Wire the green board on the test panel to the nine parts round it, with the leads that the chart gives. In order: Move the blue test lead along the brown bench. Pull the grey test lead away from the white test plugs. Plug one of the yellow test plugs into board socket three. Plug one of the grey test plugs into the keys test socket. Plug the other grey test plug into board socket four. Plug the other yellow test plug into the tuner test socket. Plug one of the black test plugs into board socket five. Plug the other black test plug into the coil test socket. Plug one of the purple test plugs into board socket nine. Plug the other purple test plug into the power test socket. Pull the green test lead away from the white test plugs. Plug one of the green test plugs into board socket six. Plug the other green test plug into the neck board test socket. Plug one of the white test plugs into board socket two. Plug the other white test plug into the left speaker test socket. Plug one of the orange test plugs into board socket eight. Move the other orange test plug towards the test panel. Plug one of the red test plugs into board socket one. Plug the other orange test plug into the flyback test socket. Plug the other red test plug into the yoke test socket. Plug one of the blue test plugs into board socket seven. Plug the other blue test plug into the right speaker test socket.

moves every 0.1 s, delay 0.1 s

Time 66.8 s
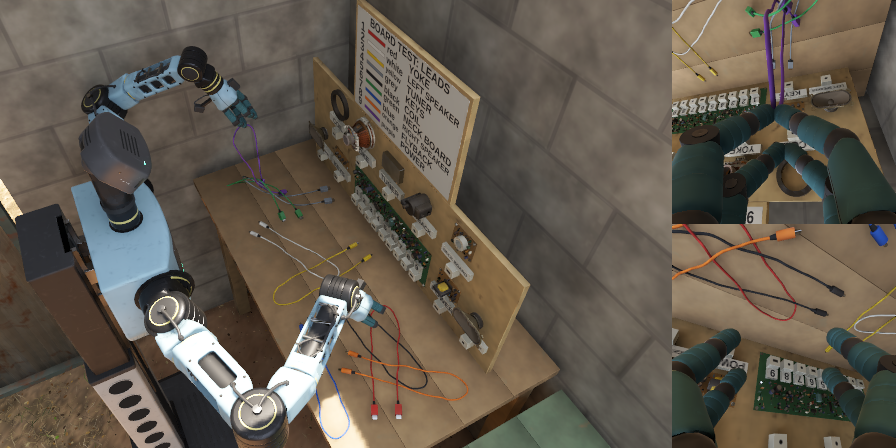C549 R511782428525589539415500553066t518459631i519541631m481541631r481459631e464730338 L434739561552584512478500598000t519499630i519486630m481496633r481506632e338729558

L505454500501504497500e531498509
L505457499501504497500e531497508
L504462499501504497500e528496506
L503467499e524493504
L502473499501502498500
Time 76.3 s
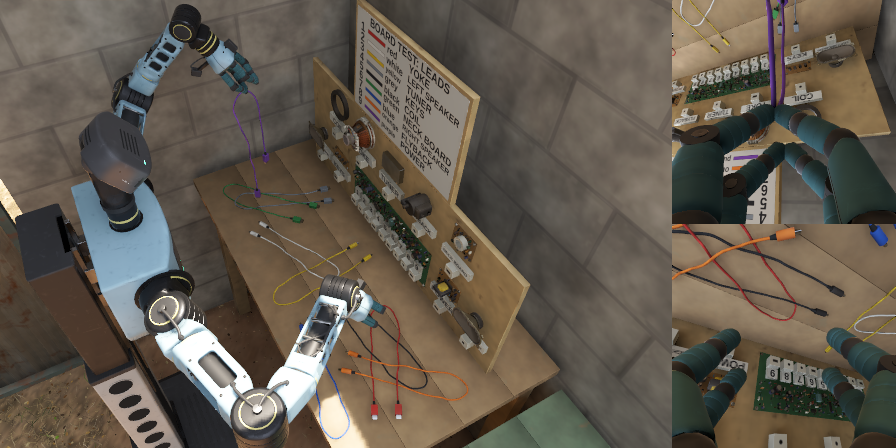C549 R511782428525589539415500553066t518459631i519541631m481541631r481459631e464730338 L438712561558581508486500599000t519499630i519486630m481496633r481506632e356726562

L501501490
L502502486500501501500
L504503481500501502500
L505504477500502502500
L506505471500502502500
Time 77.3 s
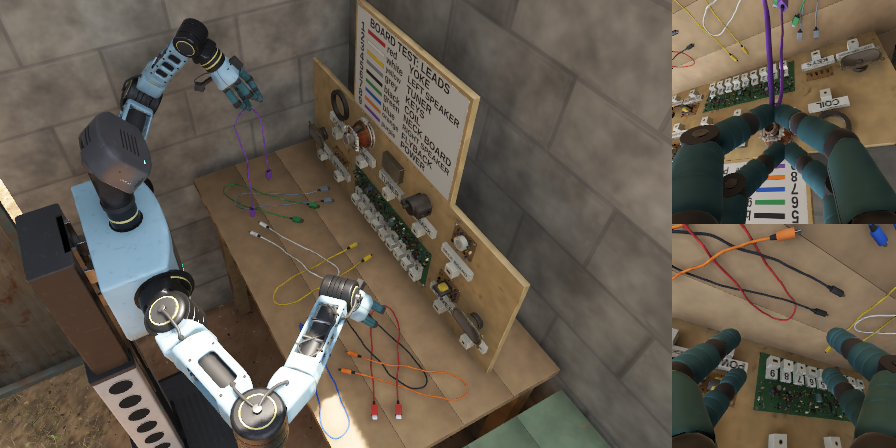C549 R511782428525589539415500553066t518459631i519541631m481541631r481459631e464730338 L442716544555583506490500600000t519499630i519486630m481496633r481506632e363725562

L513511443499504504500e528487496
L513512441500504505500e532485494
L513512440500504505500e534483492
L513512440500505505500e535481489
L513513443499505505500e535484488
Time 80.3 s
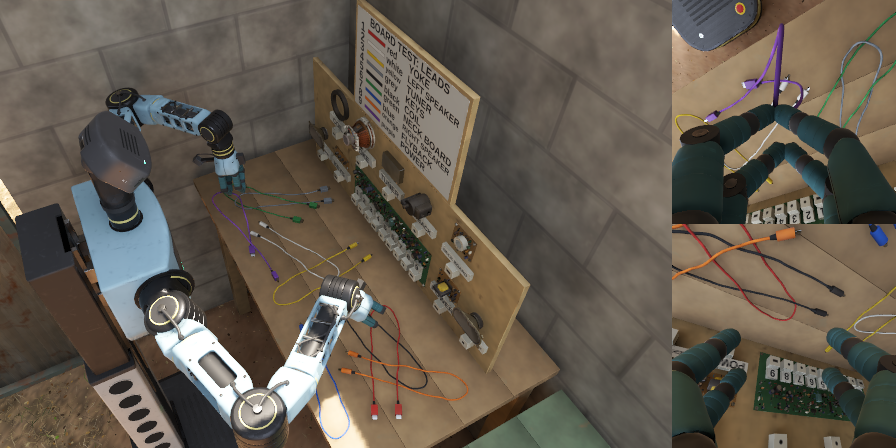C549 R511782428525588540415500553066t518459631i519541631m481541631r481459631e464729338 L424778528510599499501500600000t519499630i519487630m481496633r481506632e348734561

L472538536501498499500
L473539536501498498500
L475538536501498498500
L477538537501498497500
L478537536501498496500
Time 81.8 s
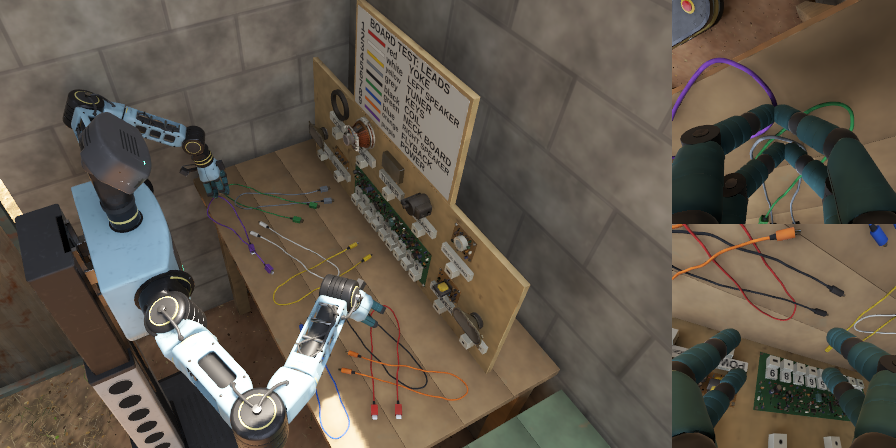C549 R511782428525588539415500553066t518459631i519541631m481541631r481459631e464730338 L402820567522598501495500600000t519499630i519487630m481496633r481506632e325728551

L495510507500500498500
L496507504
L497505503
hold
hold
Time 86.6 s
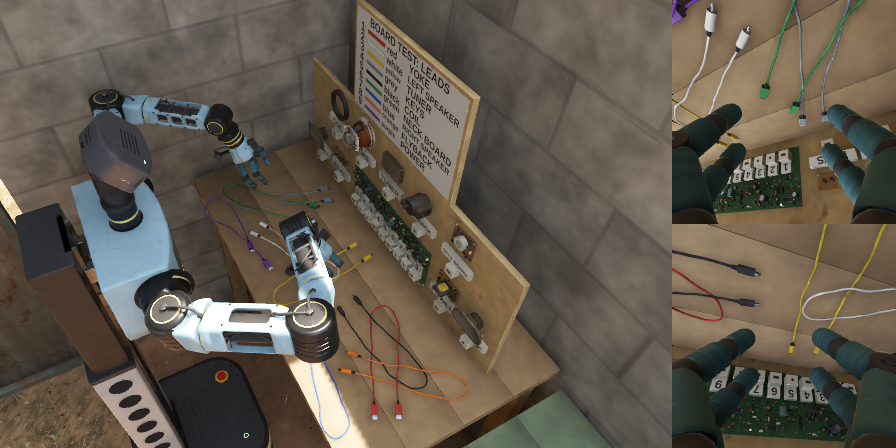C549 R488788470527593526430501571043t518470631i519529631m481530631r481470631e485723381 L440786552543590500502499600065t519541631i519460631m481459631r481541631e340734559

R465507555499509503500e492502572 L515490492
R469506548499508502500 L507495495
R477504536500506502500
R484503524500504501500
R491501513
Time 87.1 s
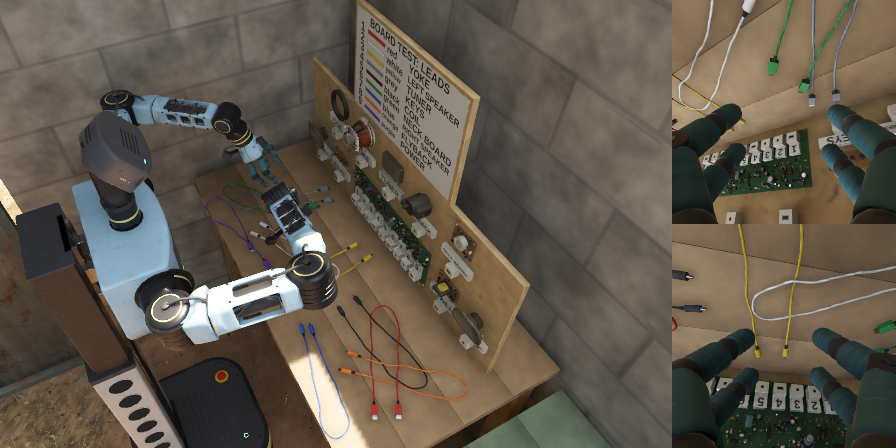C549 R475791491526594520439501579043t518470631i519530631m481530631r481470631e483723408 L447782549547588498504500600065t519541631i519460631m481459631r481541631e346735560

hold
hold
hold
hold
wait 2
R500500498
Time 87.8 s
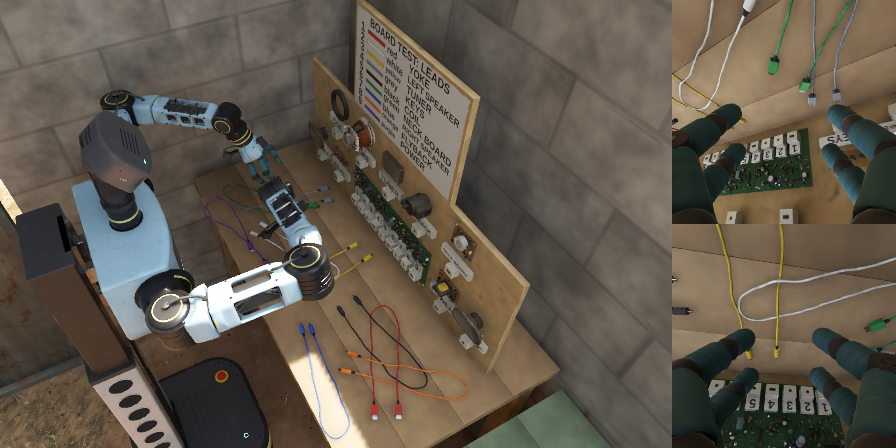C549 R473792494526594520440500580043t518470631i519530631m481530631r481470631e482724412 L447782549547588498504500600065t519541631i519460631m481459631r481541631e346735560

R501500498
hold
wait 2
B501500500
B507500500
B518500500
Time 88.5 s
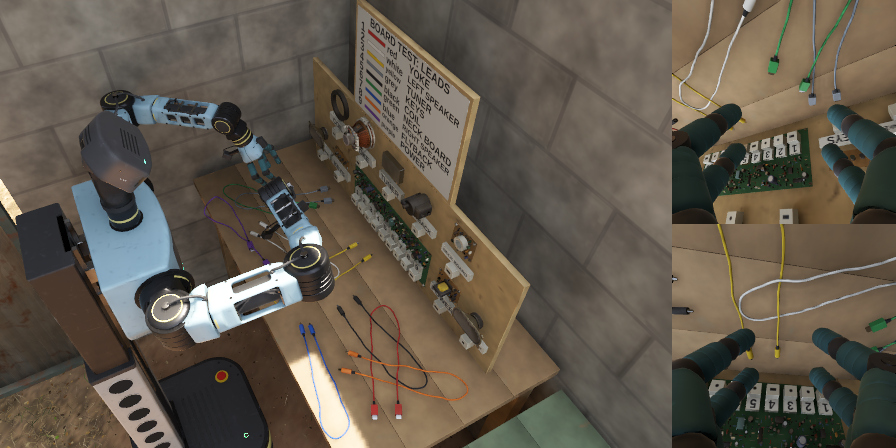C549 R474792494526594520440500580043t518470631i519530631m481530631r481470631e482724412 L448782549547588498504500600065t519541631i519460631m481459631r481541631e346735560

B531500500
B541500500
B547501500
B548501500
B544501500
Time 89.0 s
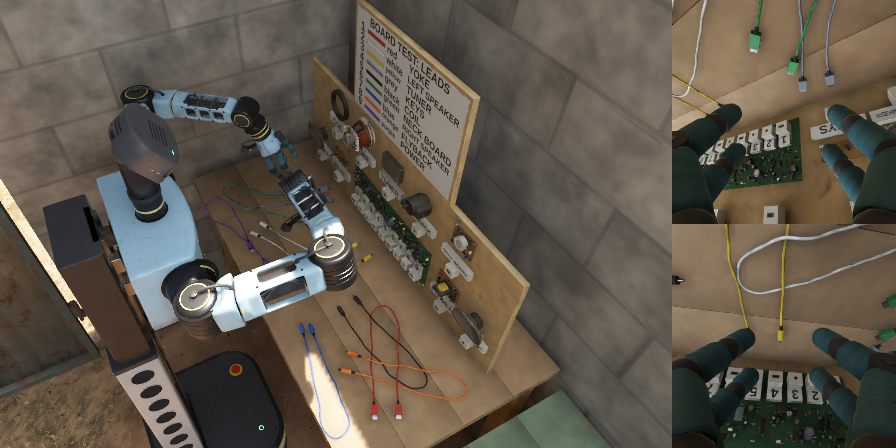C549 R489792502526594520440500580043t518470631i519530631m481530631r481470631e497724420 L462782557547588498504500600065t519541631i519460631m481459631r481541631e361735568

B536500500
B526500500
B513500500
R498498497
hold
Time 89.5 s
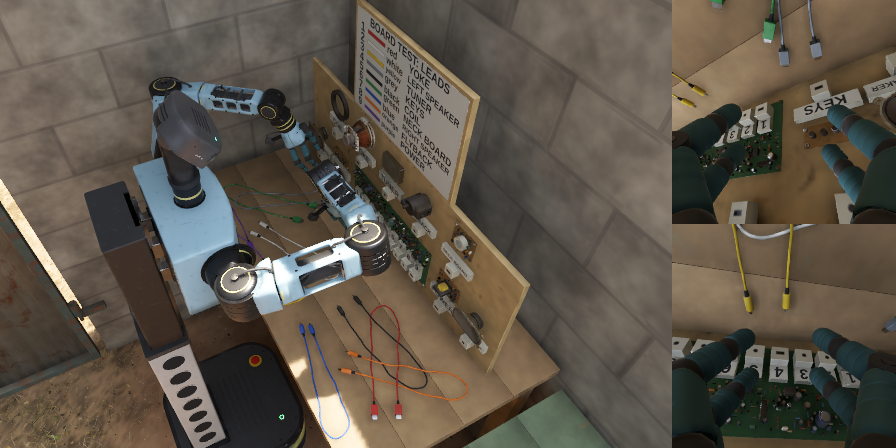C549 R503792510526595520440500580043t518470631i519530631m481530631r481470631e512724428 L477783565547588498504500600065t519541631i519460631m481459631r481541631e374735576

hold
hold
hold
hold
hold
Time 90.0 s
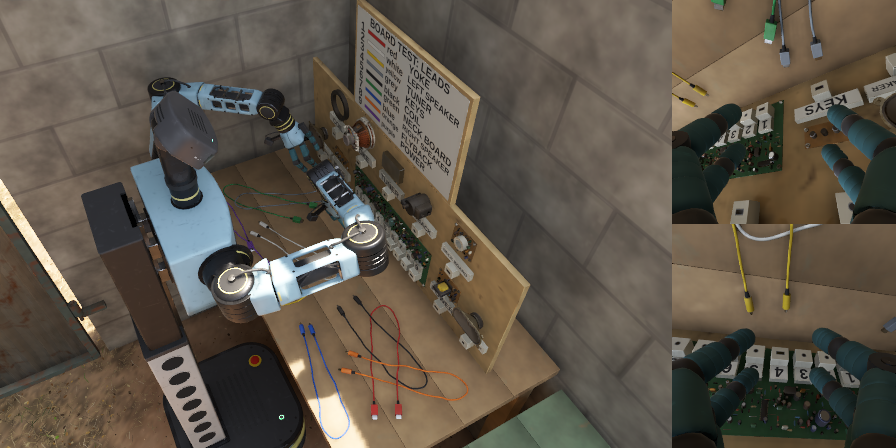C549 R503792510526594520440500580043t518470631i519530631m481530631r481470631e511724427 L477782565547588498504500600065t519541631i519460631m481459631r481541631e375735576

hold
R499504498
R500510498
R499520498
R498527497
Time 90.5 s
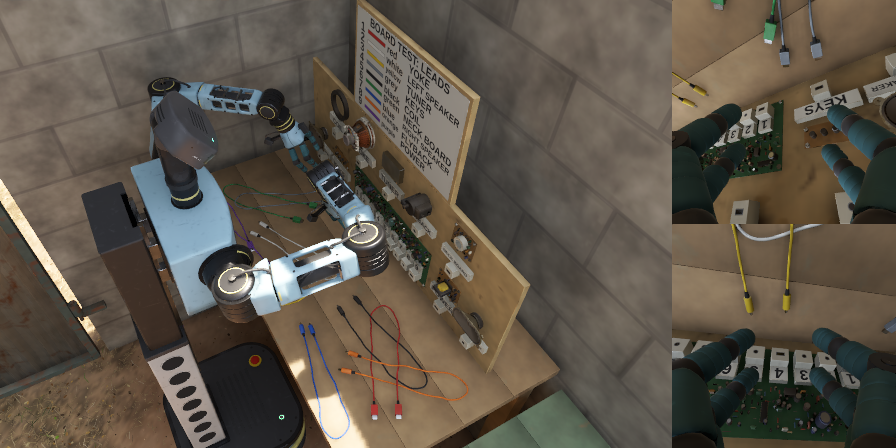C549 R503792510526594520440500580043t518470631i519530631m481530631r481470631e511725428 L476782565547588498504500600065t519541631i519460631m481459631r481541631e375735576

R497533497
R498534497
R498530497
R499522497
R499513498
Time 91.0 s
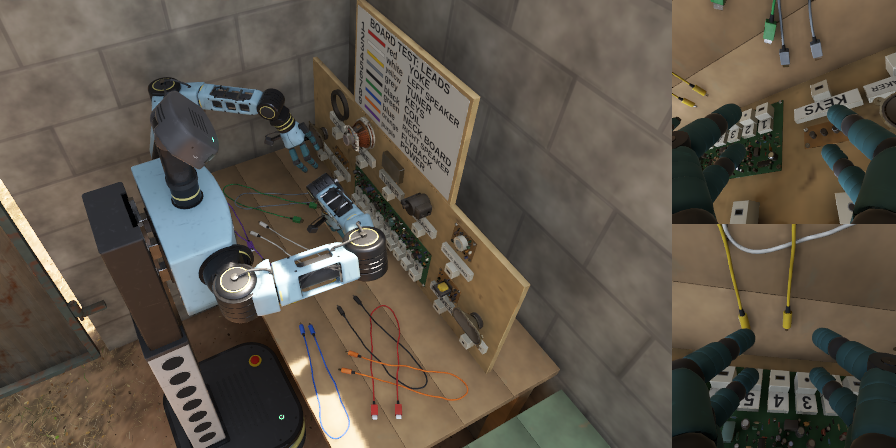C549 R502805509526594519440500580043t518470631i519530631m481530631r481470631e511731429 L477782565547588498504500600065t519541631i519460631m481459631r481541631e375735576

R499506498
hold
hold
hold
R500501500501500499500t500506500i500494500m500494500r500506500
R501503501503500496500t500503499i500496499m500495499r500505499
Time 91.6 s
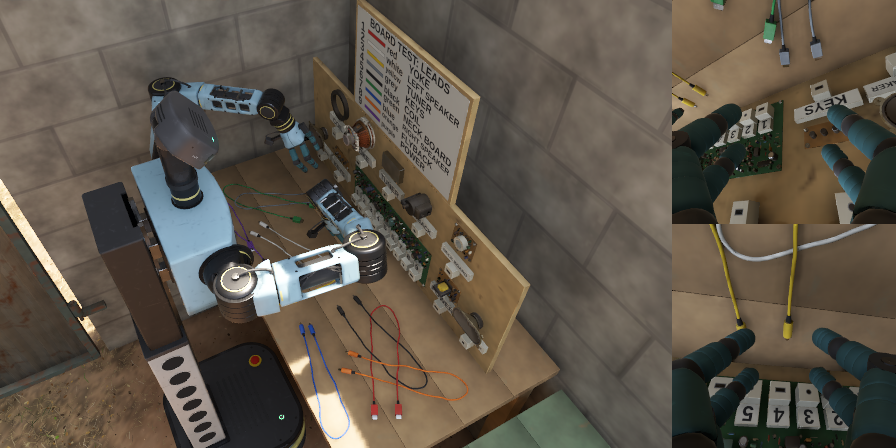C549 R502808509526594520440500580043t518470631i519530631m481530631r481470631e511733429 L477782565547588498504500600065t519541631i519460631m481459631r481541631e375735576

R503506502506501492500t500512497i500481495m500481495r500519495
R505509503509501488500t500505500i500496500m500495500r500505500e499500505
R506512504512502485500i500498501m500497501r500503501e498504506 Le501501500
R507514506514502482500t500501501i500501502m500502502r500498502
R507516507515502480500t500509497i500486495m500485495r500515495
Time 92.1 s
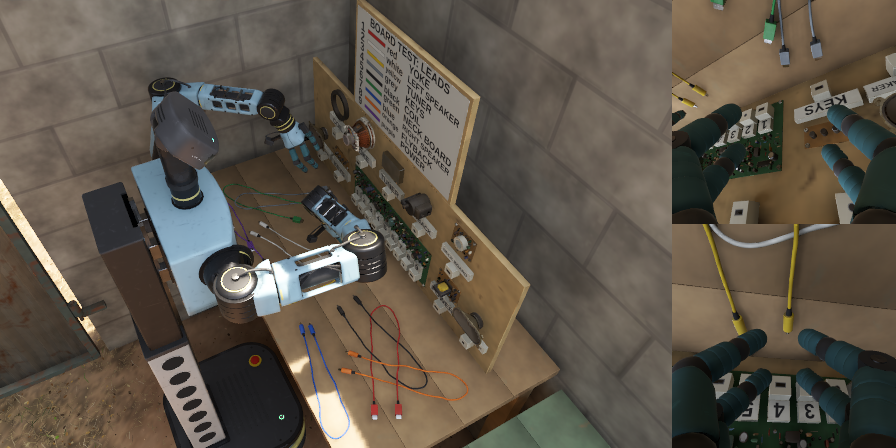C549 R503810510535590525441500580023t518480630i519519629m481518629r481482629e511733430 L477782565547588498504500600065t519541631i519460631m481459631r481541631e375735576

R507517507515502479500t500502500i500499500m500499500r500501500
R506517507515502479500t500507498i500489497m500488496r500512496
R506517507515502479500t500496502i500506503m500507503r500493503
R506518507514502481500m500506502r500494502
R505518506513501484500t500496502
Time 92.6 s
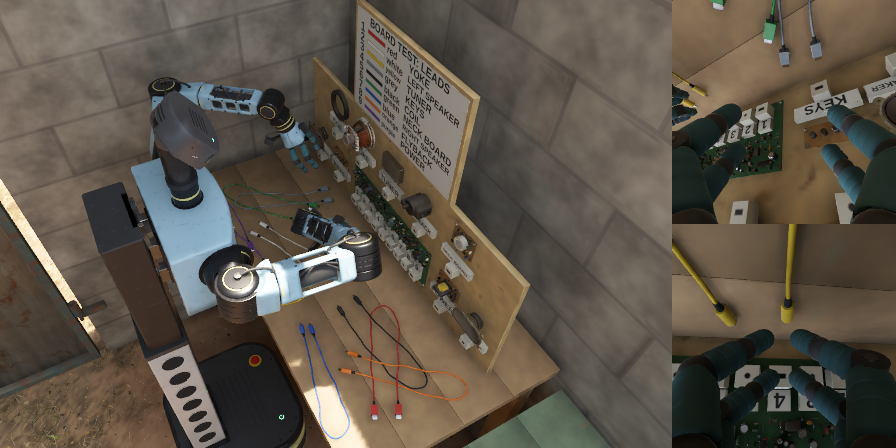C549 R507816513557572539443501582012t518485629i519512629m481512629r481488629e508740435 L477782565547588498504500600065t519541631i519460631m481459631r481541631e375735576

R504517505510501488500
R503515503507500491500
R502512501
R501508500
R501505499
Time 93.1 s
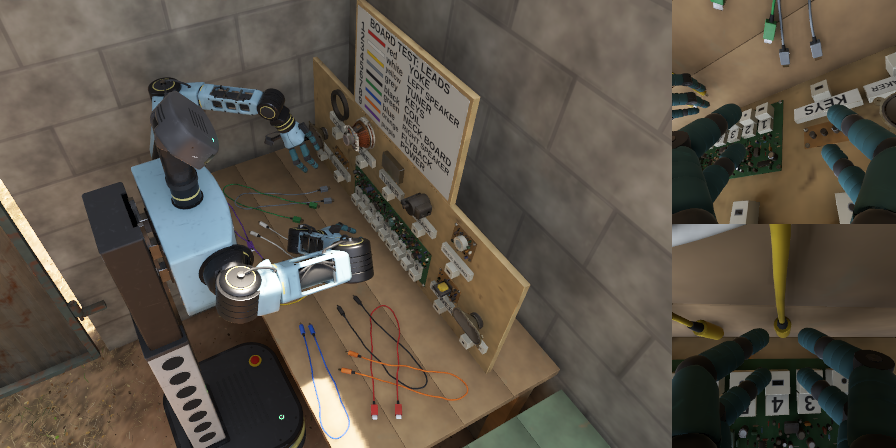C549 R509823516570554547444500583022t518481631i519519631m481519631r481481631e505749438 L477782565547588498504500600065t519541631i519460631m481459631r481541631e375735576

hold
hold
hold
R500501499t500505500i500495500m500495500r500505500
R500502499
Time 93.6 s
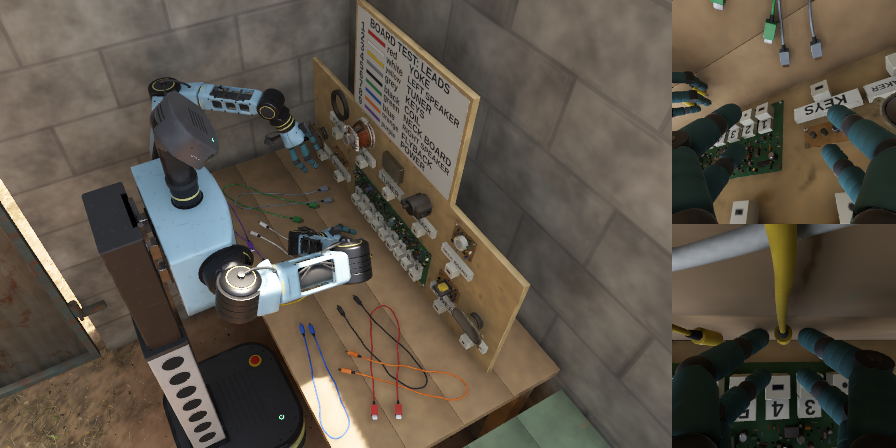C549 R510824516570553548444500583022t518481631i519519631m481519631r481481631e504750439 L477782565547588498504500600065t519541631i519460631m481459631r481541631e375735576

R500503499t500506500
Rt500506500i500494500m500495500r500505500
Rt500506500i500494500m500495500r500505500
Rt500506499i500493499m500495500r500505500
Rt500502500i500497499m500495500r500505500
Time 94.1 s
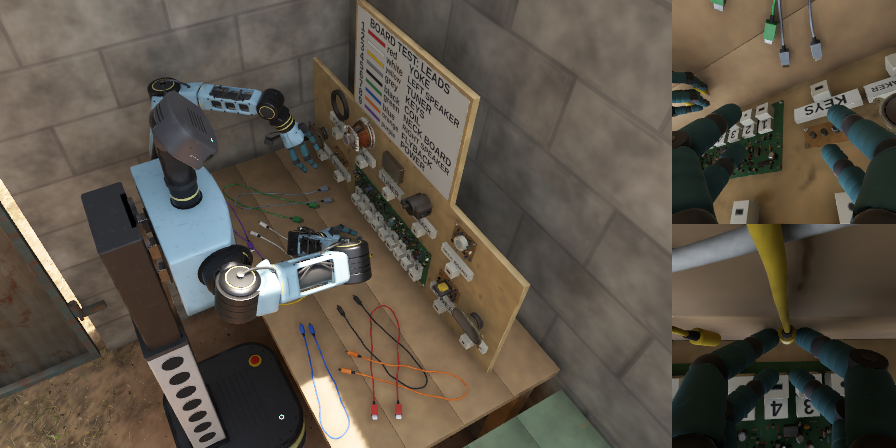C549 R509824517570553548444499583011t518490632i519516632m481511631r481489631e504750439 L476782565547588498504500600065t519541631i519460631m481459631r481541631e375735576

Rm500495500r500505500
Rm500495500r500505500
Rt500503499i500495498m500498499r500502499
Rt500506498i500490497m500494497r500506497
Rt501506497i500488496m500493496r500507496
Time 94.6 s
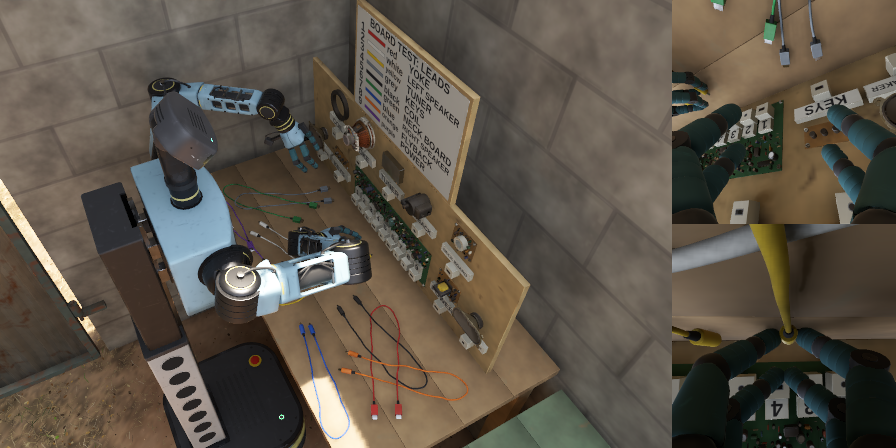C549 R509824517570553548444499583010t518491632i519517632m481507631r481493631e504750439 L476782565547588498504500600065t519541631i519460631m481459631r481541631e375735576

Rt501506497
hold
R501501498t500505498
R501499498
R501497498
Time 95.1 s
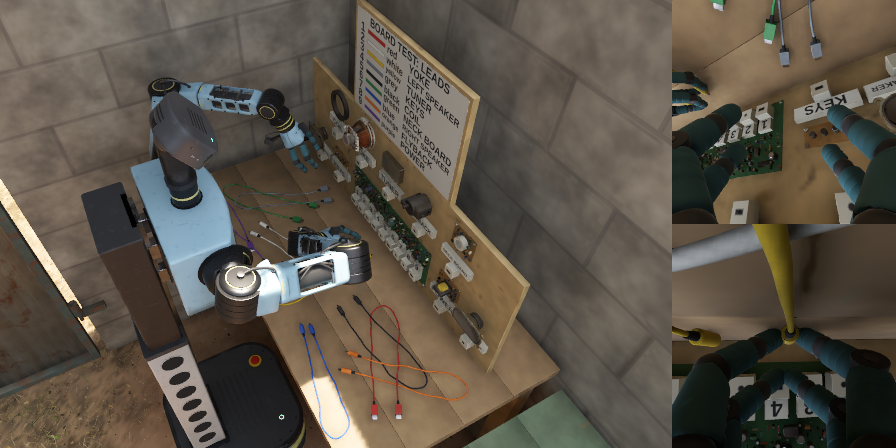C549 R510824517570553548444499583008t518492631i519517631m481506630r481494630e504750439 L476782565547588498504500600065t519541631i519460631m481459631r481541631e375735576

R501494498
R500490498t500504499i500490497m500495498r500505498e501491502
R499486498t500503499i500492498m500497499r500503499
R499485498
R500484499
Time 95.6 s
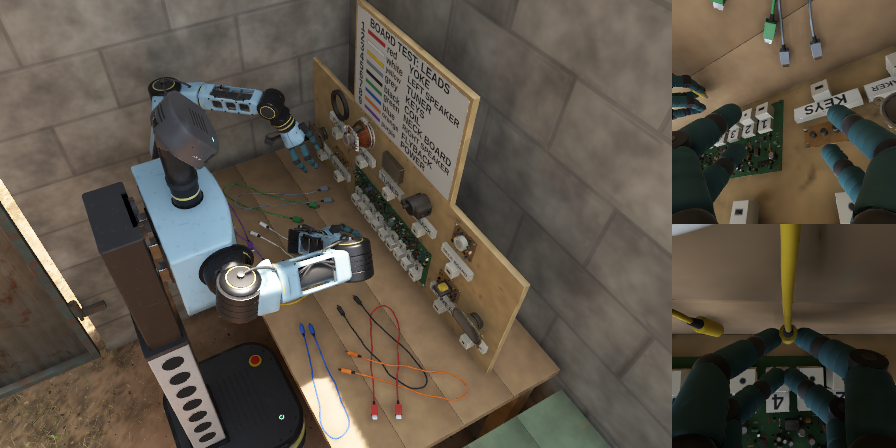C549 R510821516570553548444500583009t518491631i519516632m481506631r481494631e505748438 L477782565547588498504500600065t519541631i519460631m481459631r481541631e375735576

R500487499
R500489499
hold
hold
hold
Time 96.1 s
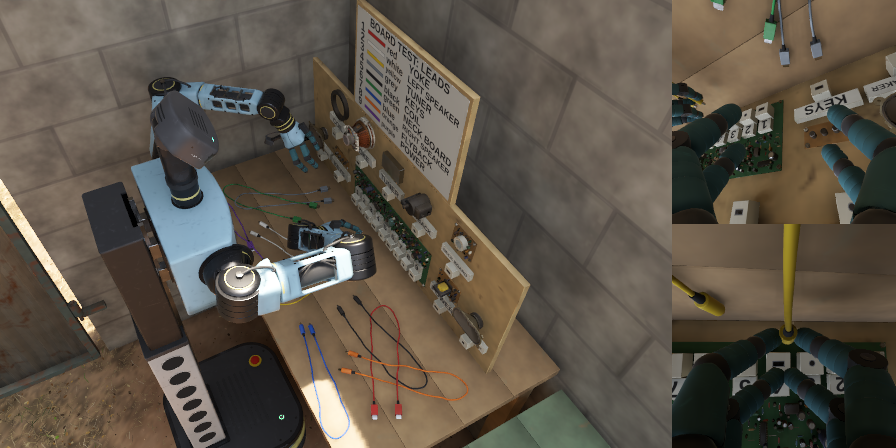C549 R510817516570553547444500583009t518491631i519516632m481506631r481493631e506745438 L477782565547588498504500600065t519541631i519460631m481459631r481541631e375735576

hold
R498496500500501500500t500505498i500491497m500495498r500505498
R495493501t500507497i500489496m500493497r500507497
R488486504499503501500
R482482507499505502500i500488496
R480480512499506502500
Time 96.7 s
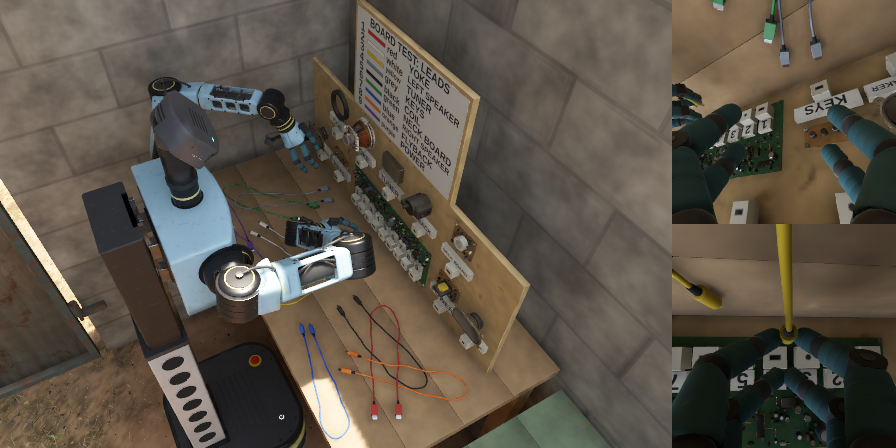C549 R508815517571554546446500584008t518491631i519515632m481506630r481494630e506744439 L477782565547588498504500600065t519541631i519460631m481459631r481541631e375735576

R483484516499507502500
R494493518499506501500
R504502519499505501500
R513509517
R517512515t500508497i501487495m500491496r500509496e493506507
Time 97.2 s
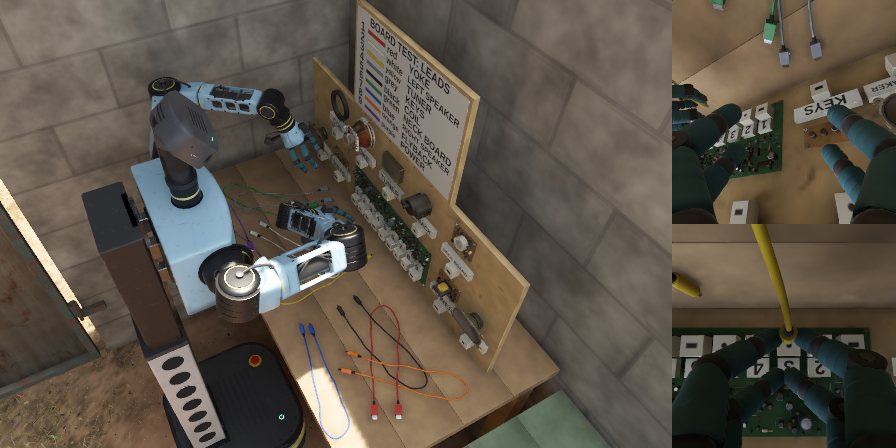C549 R505811524573556539453500588008t518491631i519515632m481506630r481494630e502745445 L477782565547588498504500600065t519541631i519460631m481459631r481541631e375735576

R515511511t500509497i501485494m500489495r500511495e494504507
R511509507t500510496i501483493m500487494r500513494
R506505504t500511494i501481491m500486492r500514492
Rt500510496i501482493m500488494r500512494
Rt500506498i501489496m500494497r500506497
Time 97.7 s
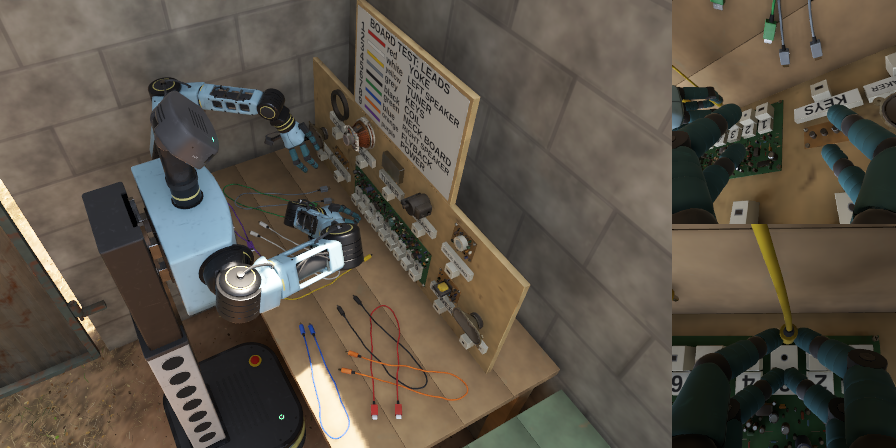C549 R510815528573556538453500588007t518492631i519515632m481505630r481494630e499747447 L477782565547588498504500600065t519541631i519460631m481459631r481541631e375735576

Ri501489496
Ri501489496
Rt500507497i501489496
hold
R500498499
R504495499
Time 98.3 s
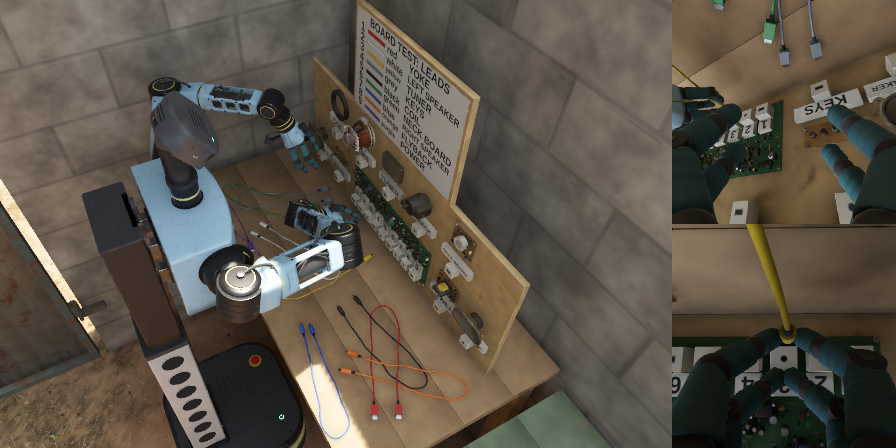C549 R510815528573556539453500588008t518491632i519515632m481506630r481494630e499747447 L477782565547588498504500600065t519541631i519460631m481459631r481541631e375735576

R507491501501501500500
R510489501501502499500
R510488502
R510490502
R508492502
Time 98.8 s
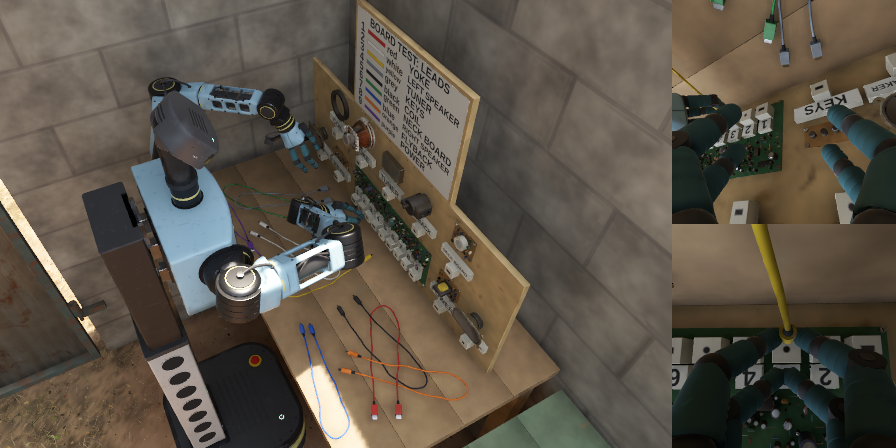C549 R512813529574555538454500589008t518491631i519515632m481506630r481494630e500745447 L477782565547588498504500600065t519541631i519460631m481459631r481541631e375735576

R506495501
hold
hold
hold
hold
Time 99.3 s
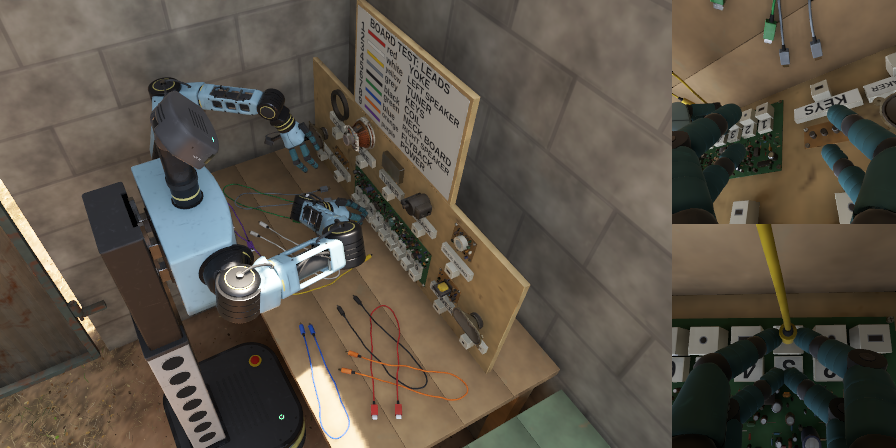C549 R515811530574555538455500589008t518491631i519515632m481506630r481494630e500744446 L477782565547588498504500600065t519541631i519460631m481459631r481541631e375735576

R500500500
R501500501
R503500501
R504500501
R504499501
Ri501489496
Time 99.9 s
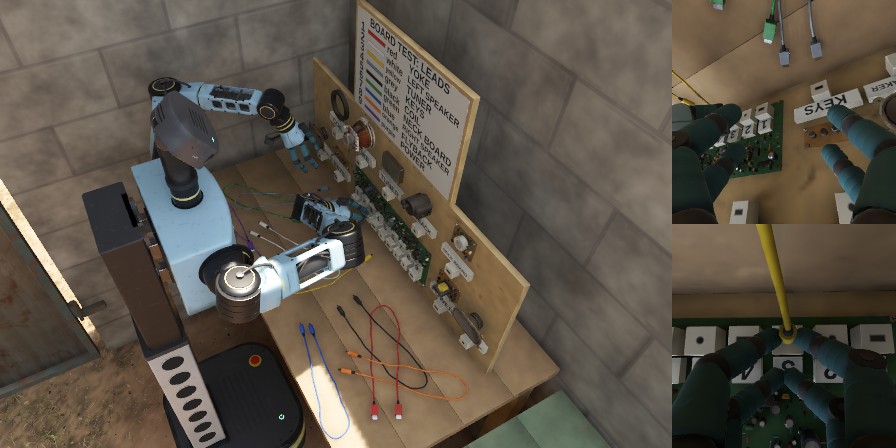C549 R516811530574555538455500589008t518491631i519515632m481506630r481494630e500745447 L477782565547588498504500600065t519541631i519460631m481459631r481541631e375735576

R502499500i501489496
Ri501489496
R502500500
Rt500504498i500493497m500491496r500509496
R502499500t500506497i500490496m500488494r500512494
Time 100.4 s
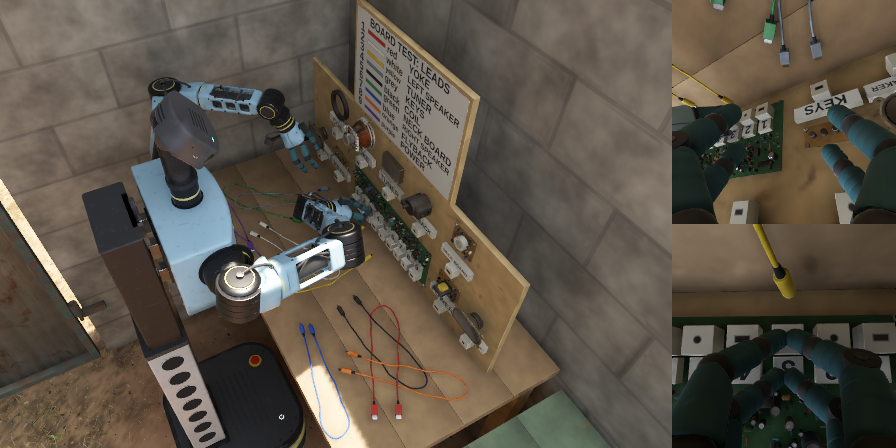C549 R517811531574555538455500589000t518496630i519509630m481506630r481494630e500745447 L477782565547588498504500600065t519541631i519460631m481459631r481541631e375735576

Rt500507497i500489495m500486493r500514493
R500499499t500508496i500487494m500485492r500515492
Rt500509496i500485493m500483491r500517491
R499499498t500508496i500486493m500484491r500516491
R496497497499500502500t500497499i500498497m500497496r500503496
R491494494497500505500t500481501i500514501m500515500r500485500
R484490490495500510500t500474502i500523502m500525501r500475501
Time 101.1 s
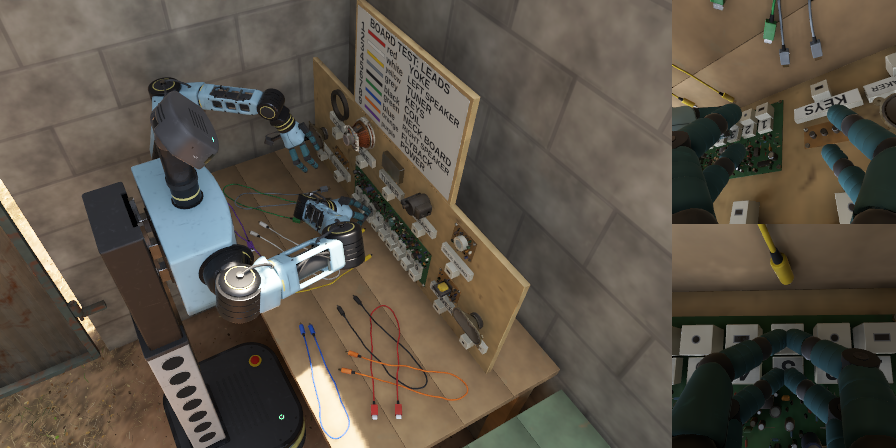C549 R517811531574555538455500589000t518496629i519508629m481506630r481494630e500745447 L477782565547588498504500600065t519541631i519460631m481459631r481541631e375735576

R476486486493500515500t500477502i500522503m500524502r500476502
R469482482490500519500i500514501
R464479480489500522500t500496500m500507500r500493500
R461478478488500524500m500502500r500498500e509484490
R461478478487500524500e507487492
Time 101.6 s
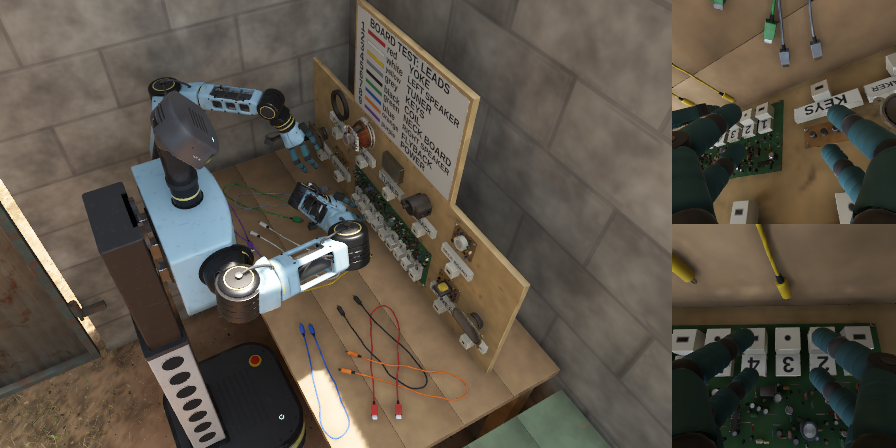C549 R509807527564569533455500589044t518470631i519529631m481530631r481470631e504741443 L477782565547588498504500600065t519541631i519460631m481459631r481541631e375735576

R463479479488499523500i500499500r500501500
R468482482489499520500i500499500
R475486486492499516500
R483491489494500511500
R489495493
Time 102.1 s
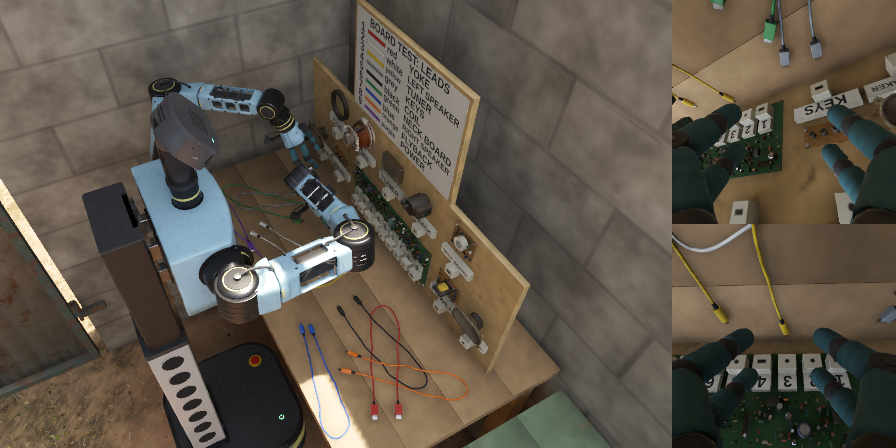C549 R494799519539590520454500589045t518469631i519530631m481531631r481470631e506737440 L477782565547588498504500600065t519541631i519460631m481459631r481541631e375736576

hold
hold
hold
hold
R502501499501499499500t500508500i500492500m500492500r500508500
R504504500502499497500t500512500i500489500m500488500r500512500
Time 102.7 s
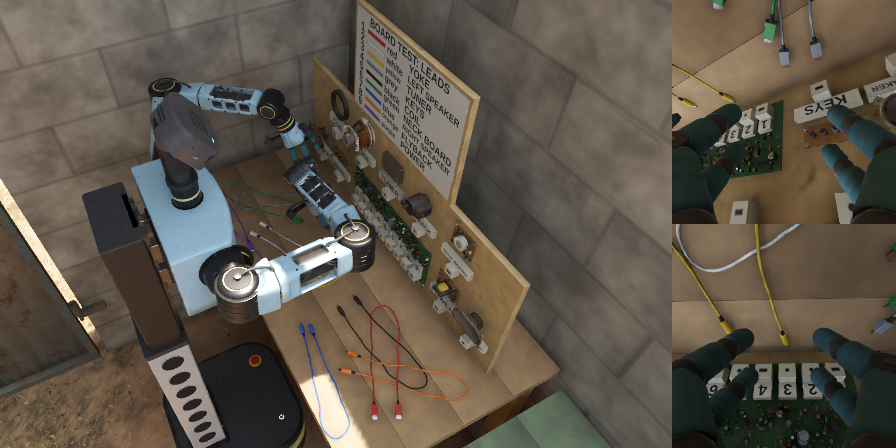C549 R491798517534593517454500589045t518469631i519530631m481531631r481470631e506737440 L477782565547588498504500600065t519541631i519460631m481459631r481541631e375736576

R507509502504497493500t500501500i500498500m500498500r500502500
R510514503505496490500t500505498i500491498m500491498r500509498
R514519505508494486500t500502500i500498500m500498500r500502500
R518523506510493483500t500509499i500490498m500490498r500510498
R520526506512492482500t500511497i500486495m500486495r500514495
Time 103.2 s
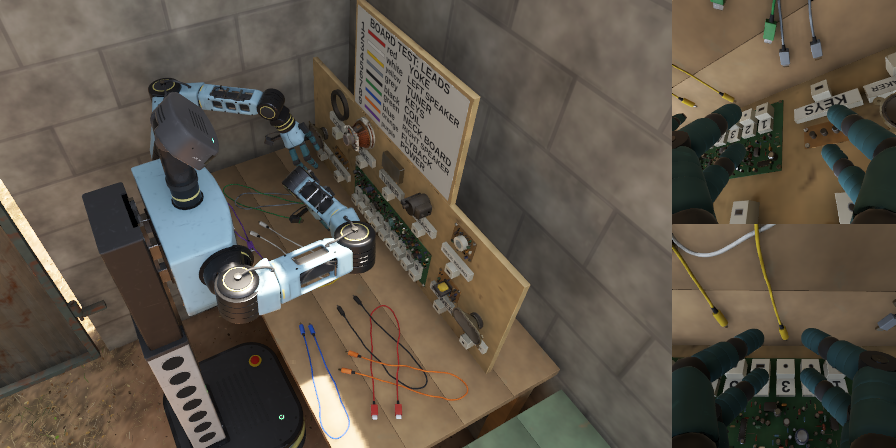C549 R494802519541588523451500587026t518478630i519520630m481520630r481480630e506738439 L477782565547588498504500600065t519541631i519460631m481459631r481541631e375736576

R520527506513491481500t500501500i500498500m500499500r500502500
R520527506513491481500i500504502m500503502r500496502
R520528506514491481500t500495502e498514499
R520528506513492482500
R520526506513492484500m500502501
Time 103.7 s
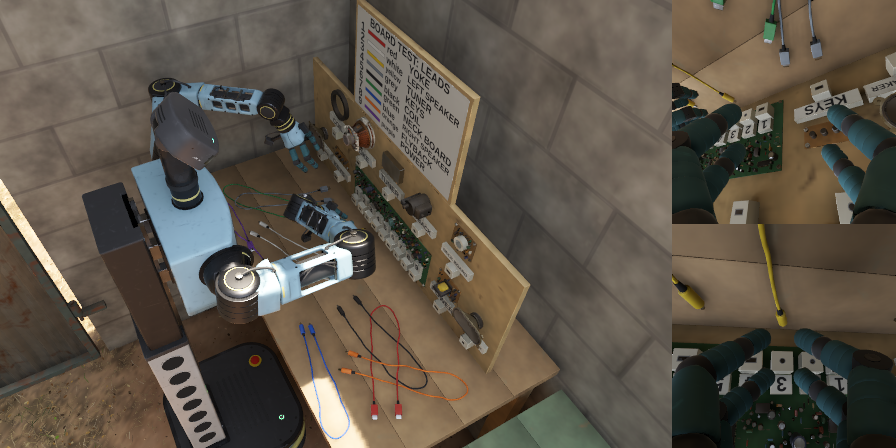C549 R502811522556573539443500582017t518482630i519516630m481516630r481485630e506743438 L477782565547588498504500600065t519541631i519460631m481459631r481541631e375736576

R518524507511493487500
R517521508509494490500
R516517508
R514513508
R512510508502499498500
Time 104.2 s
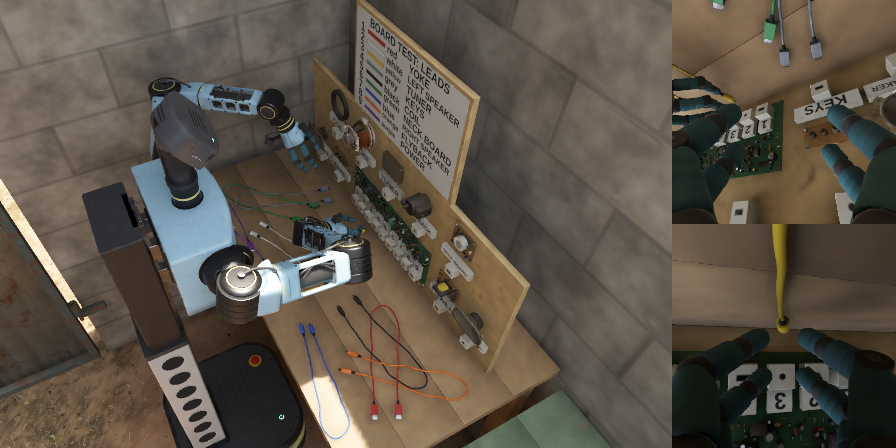C549 R510821526564554555435500576021t518481631i519518631m481518631r481482631e504749439 L477782565547588498504500600065t519541631i519460631m481459631r481541631e375735576

R509507506
R506505504
R504503502
hold
hold
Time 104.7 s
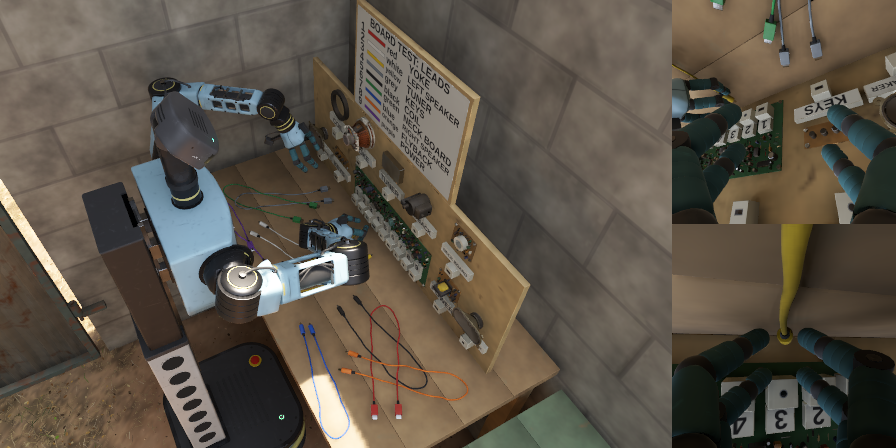C549 R514824528565552556434500575021t518481631i519518631m481518631r481482631e503752440 L477782565547588498504500600065t519541631i519460631m481459631r481541631e375735576

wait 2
Rt500504500i500495500m500494500r500505500
hold
Rt500504500r500505500
Rt500504500i500495500m500494500r500505500
Rt500504500i500495500m500494500r500505500
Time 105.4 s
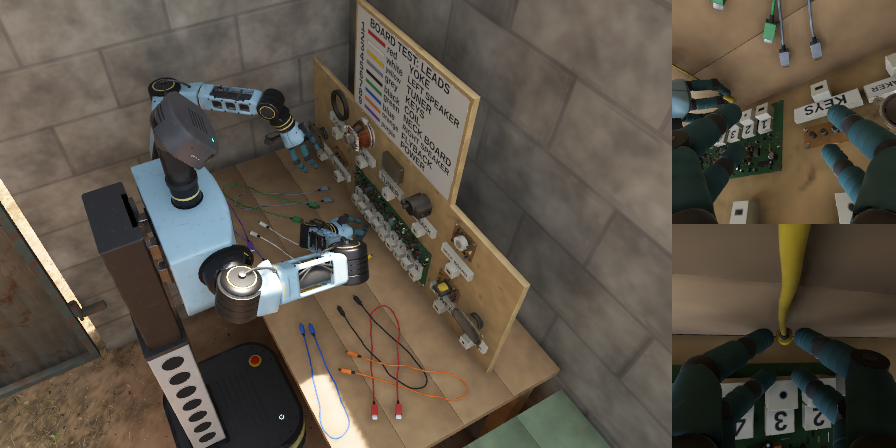C549 R514824529564552556434500575015t518485631i519516631m481514631r481485631e503752440 L477782565547588498504500600065t519541631i519460631m481459631r481541631e375735576

Rt500504500i500494500m500494500r500505500
Rt500499500i500499500m500494500r500505500
Rt500499500i500499499r500505500
Rt500502499i500495498m500498499r500502499
Rt500506498i500490496m500494496r500506497
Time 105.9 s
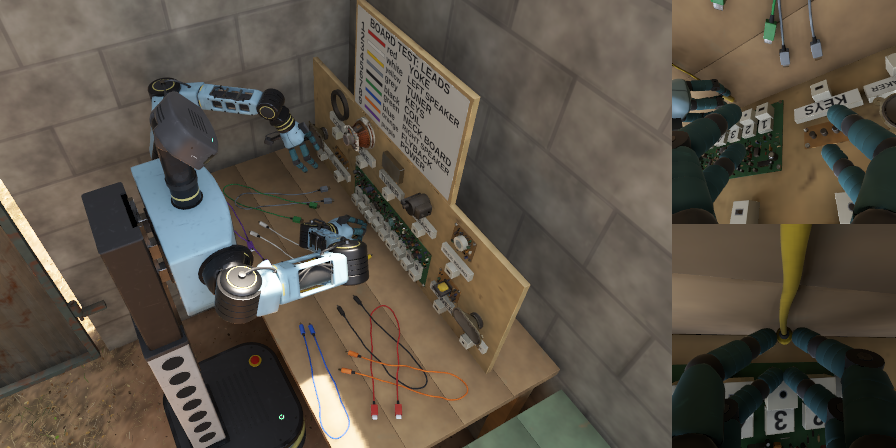C549 R514824529564552557434500575012t518487631i519514632m481506632r481492631e503752440 L477782565547588498504500600065t519541631i519460631m481459631r481541631e375735576

Rt500509497i500485495m500489494r500510495
Ri500486495r500510495
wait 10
R499500498
R497500496
R494500493
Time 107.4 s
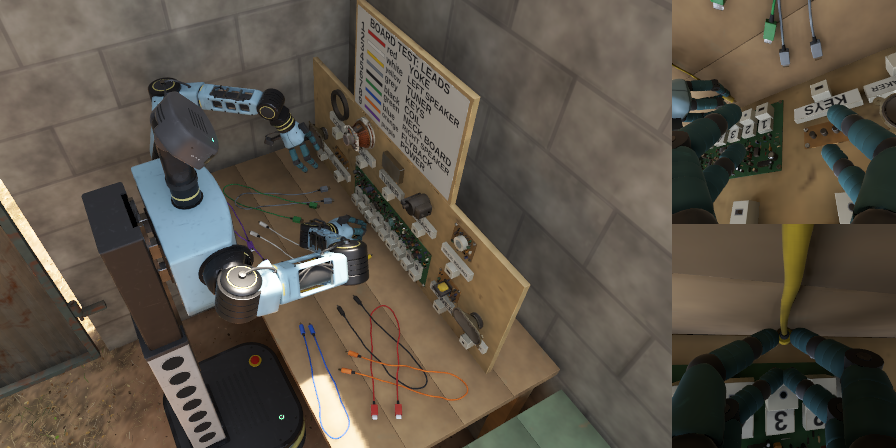C549 R514824529564552556434500575008t518489631i519512631m481505630r481494630e503752440 L477782565547588498504500600065t519541631i519460631m481459631r481541631e375735576

R490500490
R487500487e502498498
R485500486
R486500487
R488500489
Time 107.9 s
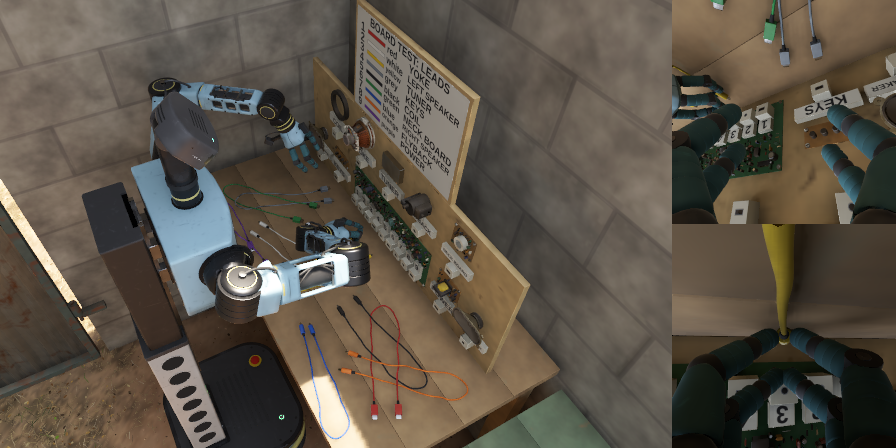C549 R511824526564551556434500575008t518489631i519512631m481505630r481494630e504752439 L477782565547588498504500600065t519541631i519460631m481459631r481541631e375736576

R491500492
hold
hold
hold
hold
